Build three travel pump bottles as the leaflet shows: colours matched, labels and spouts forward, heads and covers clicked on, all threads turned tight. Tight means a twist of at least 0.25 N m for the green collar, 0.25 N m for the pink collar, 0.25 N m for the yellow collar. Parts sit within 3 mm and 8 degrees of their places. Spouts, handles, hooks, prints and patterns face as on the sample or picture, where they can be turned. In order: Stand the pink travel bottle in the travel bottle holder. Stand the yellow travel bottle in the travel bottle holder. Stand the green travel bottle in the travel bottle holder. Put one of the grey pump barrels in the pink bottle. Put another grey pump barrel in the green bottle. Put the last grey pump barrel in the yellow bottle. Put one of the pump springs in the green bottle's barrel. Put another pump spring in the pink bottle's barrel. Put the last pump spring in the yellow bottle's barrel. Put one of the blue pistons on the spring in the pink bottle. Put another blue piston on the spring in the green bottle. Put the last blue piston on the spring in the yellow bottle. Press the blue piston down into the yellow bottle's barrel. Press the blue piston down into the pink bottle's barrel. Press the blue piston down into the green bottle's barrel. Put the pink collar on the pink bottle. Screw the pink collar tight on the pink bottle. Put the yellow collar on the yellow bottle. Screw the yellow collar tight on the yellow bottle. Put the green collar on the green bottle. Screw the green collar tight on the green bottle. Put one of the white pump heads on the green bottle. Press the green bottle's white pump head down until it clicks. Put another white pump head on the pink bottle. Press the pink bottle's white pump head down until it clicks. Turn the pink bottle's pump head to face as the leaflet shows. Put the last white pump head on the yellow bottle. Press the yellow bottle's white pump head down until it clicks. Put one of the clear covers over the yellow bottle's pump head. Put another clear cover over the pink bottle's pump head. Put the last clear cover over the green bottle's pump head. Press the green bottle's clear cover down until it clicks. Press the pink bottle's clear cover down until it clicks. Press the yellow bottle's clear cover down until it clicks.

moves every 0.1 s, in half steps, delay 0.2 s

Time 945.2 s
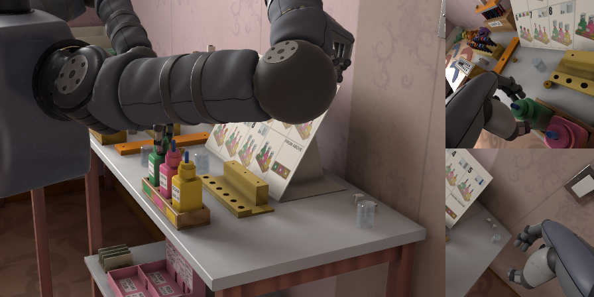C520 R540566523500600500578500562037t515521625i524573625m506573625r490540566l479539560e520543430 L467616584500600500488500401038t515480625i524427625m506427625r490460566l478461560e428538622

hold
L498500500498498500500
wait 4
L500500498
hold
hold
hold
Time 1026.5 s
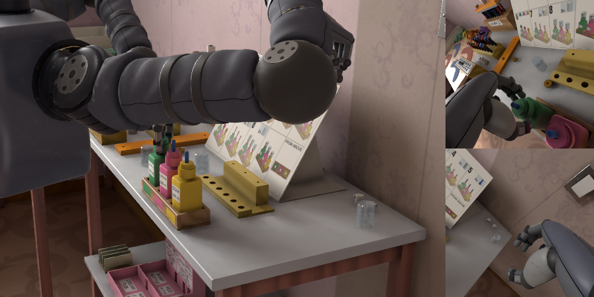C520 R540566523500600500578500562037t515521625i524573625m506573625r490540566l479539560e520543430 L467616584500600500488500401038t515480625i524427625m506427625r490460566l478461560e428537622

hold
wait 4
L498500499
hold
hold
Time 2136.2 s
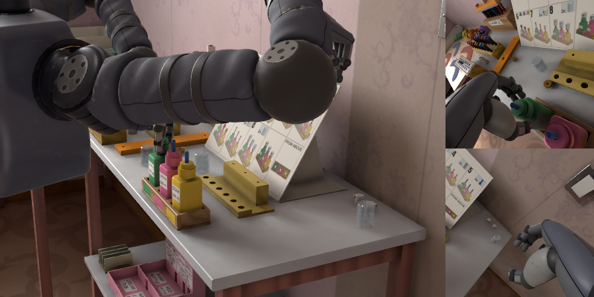C520 R540566523500600500578500562037t515521625i524573625m506573625r490540566l479539560e520543430 L467616584500600500489500401038t515480625i524427625m506427625r490460566l478461560e428538622

hold
hold
hold
L498498500500502502500
hold
hold
L500500500
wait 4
L500500500498500499500
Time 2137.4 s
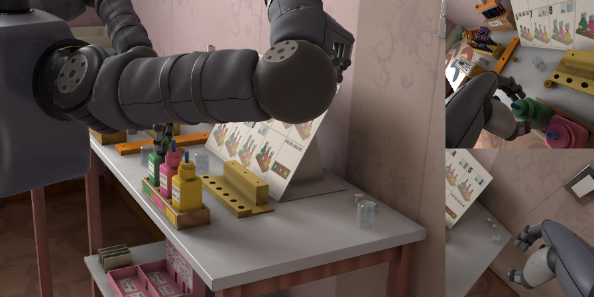C520 R540566523500600500578500562037t515521625i524573625m506573625r490540566l479539560e520543430 L467616584500600500488500401038t515480625i524427625m506427625r490460566l478461560e428537622

hold
hold
hold
hold
L500500500502498500500
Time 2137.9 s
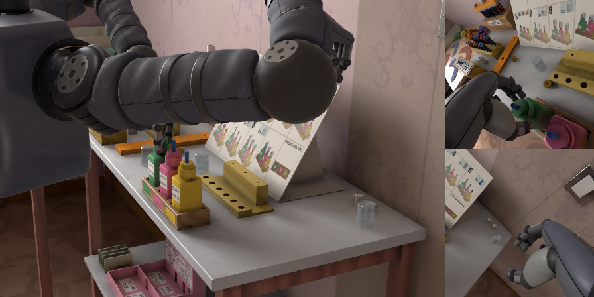C520 R540566523500600500578500562037t515521625i524573625m506573625r490540566l479539560e520543430 L467616584500600499488499401038t515480625i524427625m506427625r490460566l478461560e427538623

hold
hold
L498502500
hold
hold
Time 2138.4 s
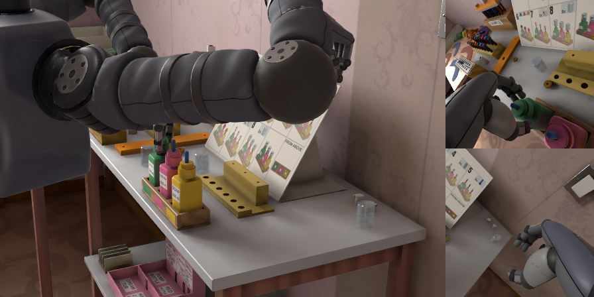C520 R540566523500600500578500562037t515521625i524573625m506573625r490540566l479539560e520543430 L467616584500600500489500401038t515480625i524427625m506427625r490460566l478461560e428538622

hold
L500500500500502502500
hold
L500500500500500500500
hold
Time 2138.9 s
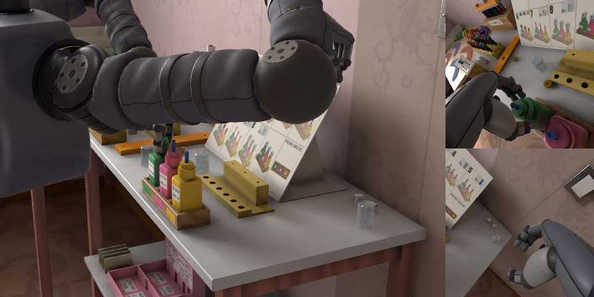C520 R540566523500600500578500562037t515521625i524573625m506573625r490540566l479539560e520543430 L467616584500600500489500401038t515480625i524427625m506427625r490460566l478461560e428538622

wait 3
L500498500
hold
L500498500
hold
hold
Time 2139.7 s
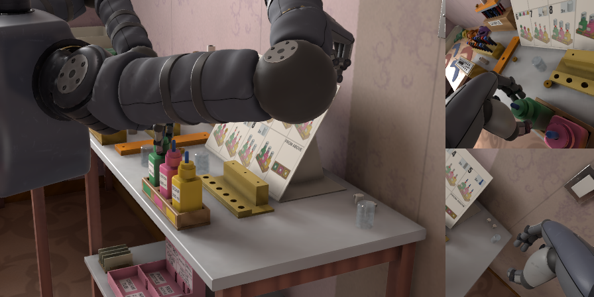C520 R540566523500600500578500562037t515521625i524573625m506573625r490540566l479539560e520543430 L467616584500600500489500401038t515480625i524427625m506427625r490460566l478461560e428538622

hold
hold
L500500498500500498500
hold
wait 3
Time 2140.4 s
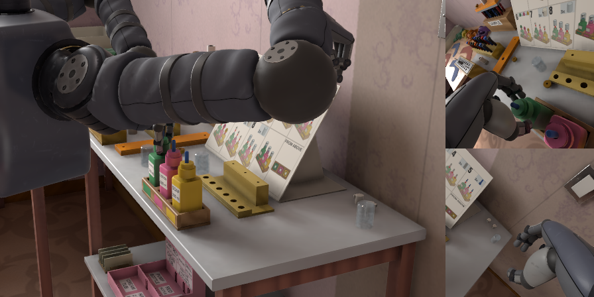C520 R540566523500600500578500562037t515521625i524573625m506573625r490540566l479539560e520543430 L467616584501600500489500401038t515480625i524427625m506427625r490460566l478461560e428538622

hold
L499500502
L499500502500500502500
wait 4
L500498500
hold
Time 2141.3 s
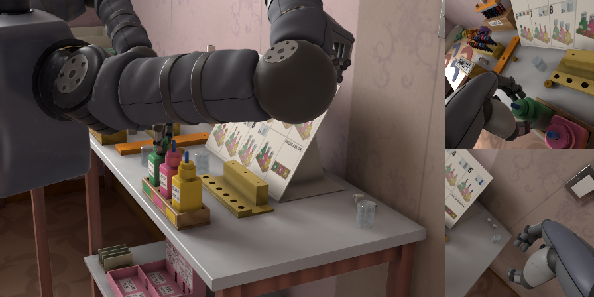C520 R540566523500600500578500562037t515521625i524573625m506573625r490540566l479539560e520543430 L467616584500600500489500401038t515480625i524427625m506427625r490460566l478461560e428538622

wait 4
L500502500
hold
hold
hold
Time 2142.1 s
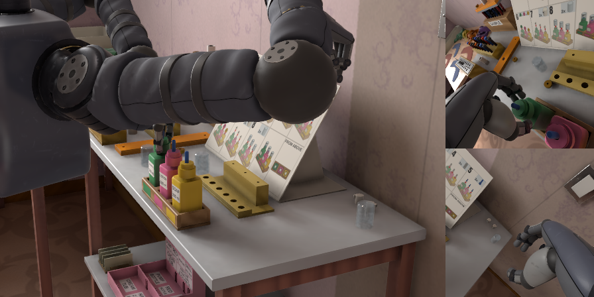C520 R540566523500600500578500562037t515521625i524573625m506573625r490540566l479539560e520543430 L467616584500600500489500401038t515480625i524427625m506427625r490460566l478461560e428538622

hold
hold
L500500498
L500500498500500498500
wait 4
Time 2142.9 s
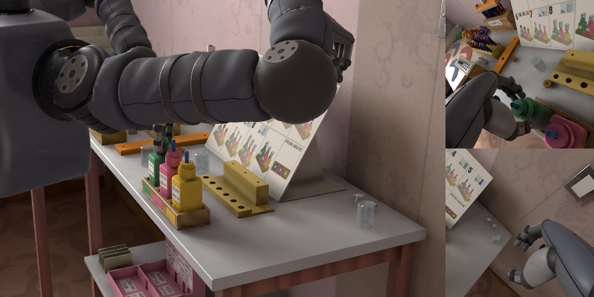C520 R540566523500600500578500562037t515521625i524573625m506573625r490540566l479539560e520543430 L467616584501600500488500401038t515480625i524427625m506427625r490460566l478461560e428538622

L500498502
L499498502500500502500
hold
hold
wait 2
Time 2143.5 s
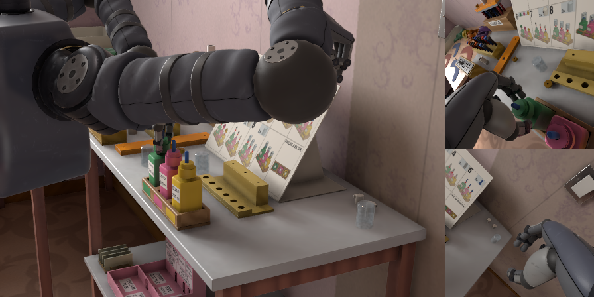C520 R540566523500600500578500562037t515521625i524573625m506573625r490540566l479539560e520543430 L467616584500600500489500401038t515480625i524427625m506427625r490460566l478461560e427538622

hold
L500500500
L502500500
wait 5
L498502499
hold
hold
hold
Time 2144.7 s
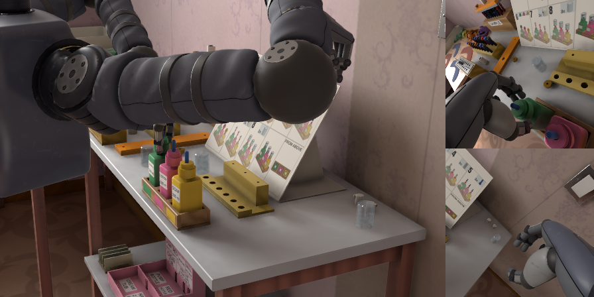C520 R540566523500600500578500562037t515521625i524573625m506573625r490540566l479539560e520543430 L467616584500600500489500401038t515480625i524427625m506427625r490460566l478461560e428538622

hold
hold
L500498500501500498500
L500498502
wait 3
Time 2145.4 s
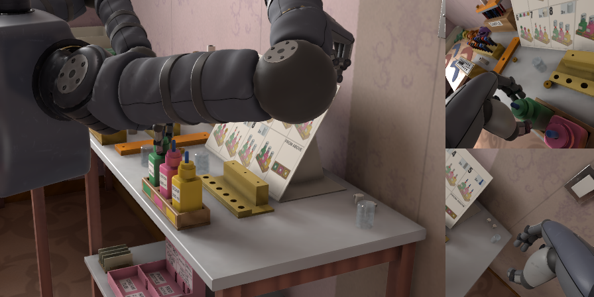C520 R540566523500600500578500562037t515521625i524573625m506573625r490540566l479539560e520543430 L467616584501600501488501401038t515480625i524427625m506427625r490460566l478461560e428538622

hold
hold
L498500500498498500500
hold
L500500500
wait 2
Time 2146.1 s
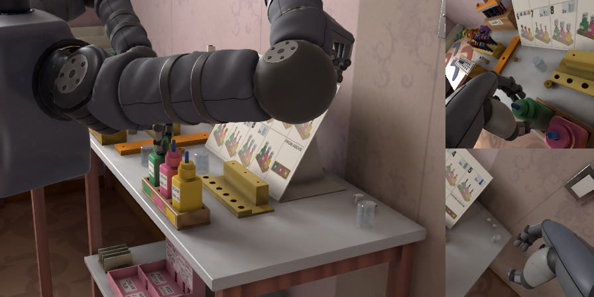C520 R540566523500600500578500562037t515521625i524573625m506573625r490540566l479539560e520543430 L467616584501600500489500401038t515480625i524427625m506427625r490460566l478461560e427538622

hold
hold
L500500498500502502500
hold
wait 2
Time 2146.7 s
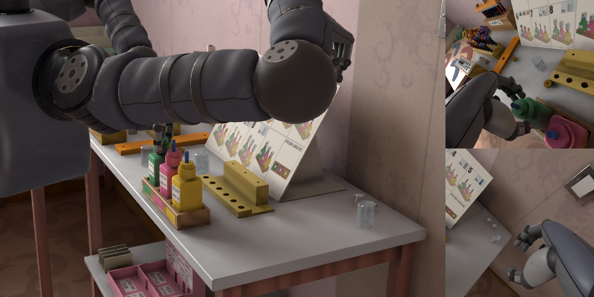C520 R540566523500600500578500562037t515521625i524573625m506573625r490540566l479539560e520543430 L467616584500600500489500401038t515480625i524427625m506427625r490460566l478461560e428538622

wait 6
L500500502
hold
L500500502500500498500
hold
hold
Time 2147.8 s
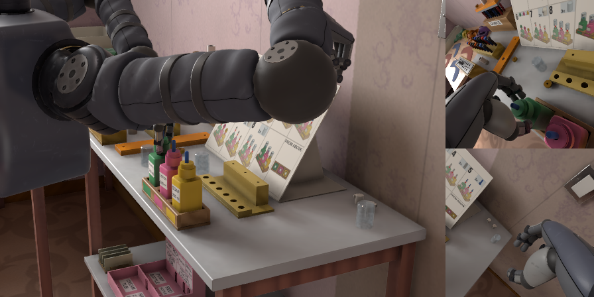C520 R540566523500600500578500562037t515521625i524573625m506573625r490540566l479539560e520543430 L467616584500600500488500401038t515480625i524427625m506427625r490460566l478461560e427538622

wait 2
L498498499
L498498499500500502500
hold
L500500500
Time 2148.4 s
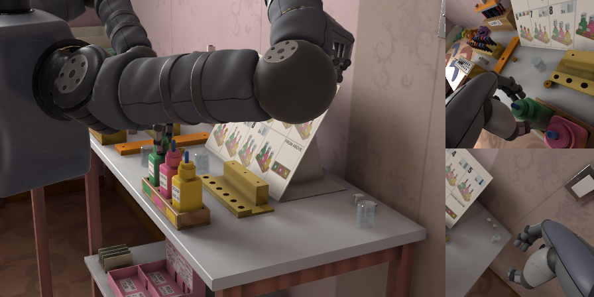C520 R540566523500600500578500562037t515521625i524573625m506573625r490540566l479539560e520543430 L467616584500600500488500401038t515480625i524427625m506427625r490460566l478461560e427538622

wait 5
L500502500
hold
hold
hold
hold
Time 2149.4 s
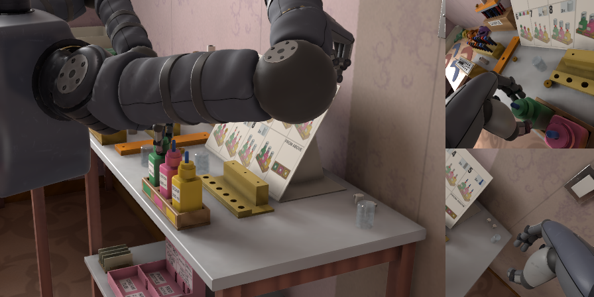C520 R540566523500600500578500562037t515521625i524573625m506573625r490540566l479539560e520543430 L467616584500600500488500401038t515480625i524427625m506427625r490460566l478461560e428538622

hold
hold
L500498500500500498500
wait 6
L500500500500500502500
hold
hold
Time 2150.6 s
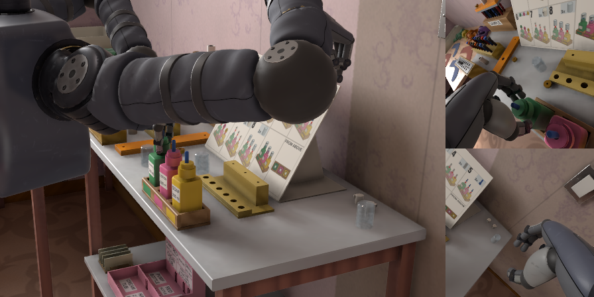C520 R540566523500600500578500562037t515521625i524573625m506573625r490540566l479539560e520543430 L467616584500600500488500401038t515480625i524427625m506427625r490460566l478461560e427538622

hold
hold
hold
L500502500
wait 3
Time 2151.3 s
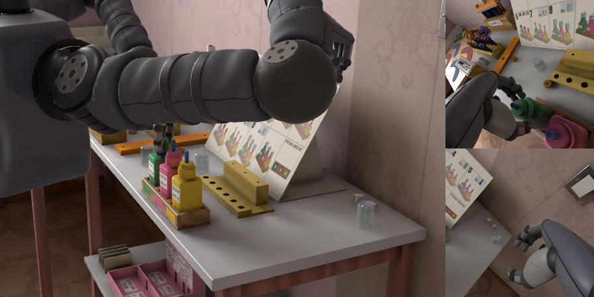C520 R540566523500600500578500562037t515521625i524573625m506573625r490540566l479539560e520543430 L467616584500600500488500401038t515480625i524427625m506427625r490460566l478461560e428538622

hold
hold
L498498500
hold
L500498500
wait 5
L498500500501500498500
hold
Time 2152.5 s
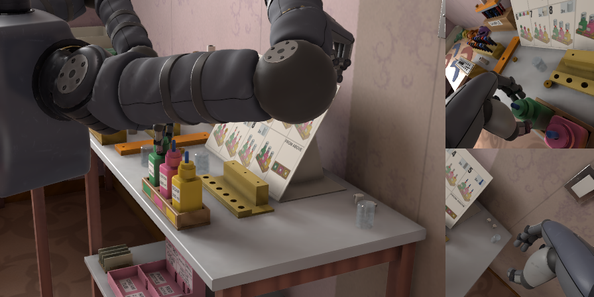C520 R540566523500600500578500562037t515521625i524573625m506573625r490540566l479539560e520543430 L467616584500600500488500401038t515480625i524427625m506427625r490460566l478461560e428538622

hold
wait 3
L500502500498500500500
hold
hold
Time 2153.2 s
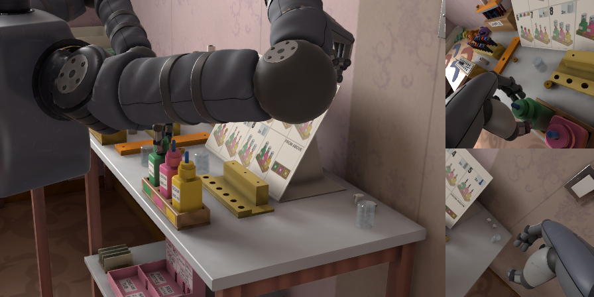C520 R540566523500600500578500562037t515521625i524573625m506573625r490540566l479539560e520543430 L467616584501600501488501401038t515480625i524427625m506427625r490460566l478461560e428538622

hold
hold
hold
L502498500500498502500
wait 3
